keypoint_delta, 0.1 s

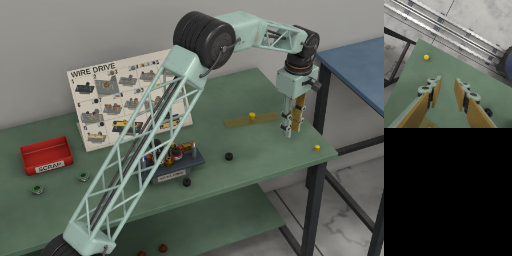R 305 1185 1513, -2 100 -1, -75 -2 -66, 36. Base. Camera 1298, -2 61 79, 100 4 0

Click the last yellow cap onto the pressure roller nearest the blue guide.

R549513506502499498508501504 B500500500
